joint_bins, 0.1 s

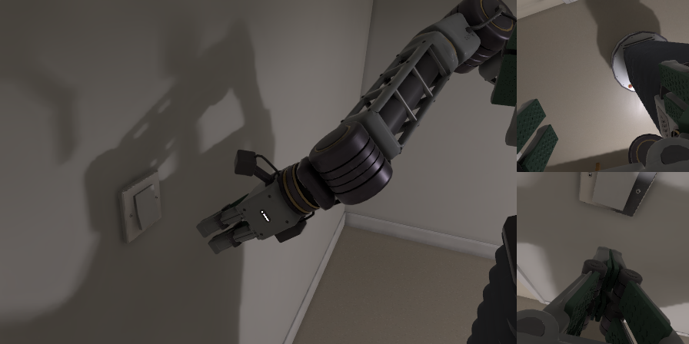R joints 122 -16 -116 74 -103 66 -82, 627 238 1169, 77 0 -64, 0 -100 0, 0. L joints 25 136 17 118 -30 102 -148, 299 311 1408, 0 0 -100, 0 -100 0, 112. Torso joints 406. Camera 382 698 1505, 34 -85 -41, -92 -38 4

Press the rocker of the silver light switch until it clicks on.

121 127 131 122 117 131 126 0 128 128 128 128 128 128 128 255 128
